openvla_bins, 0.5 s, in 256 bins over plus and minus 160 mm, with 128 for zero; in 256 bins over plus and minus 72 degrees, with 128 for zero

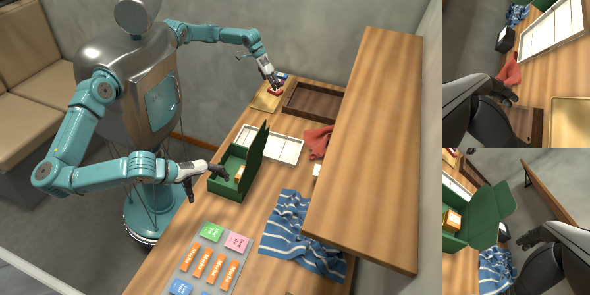R -39 118 912, 40 69 61, 82 -57 10, 96, tips 15 -12 123, 21 106 124, 4 106 125. L 230 -307 1472, 33 54 77, -44 -64 63, 81, tips 15 1 124, 21 -95 125, 4 -95 125. Base. Camera 965, 0 -70 -71

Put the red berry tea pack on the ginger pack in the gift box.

128 128 128 128 128 128 255 128 128 128 128 128 128 128 128 128 158 94 199 128 109 108 215 128 128 128 128 128 128 128 128 128 128 128 128
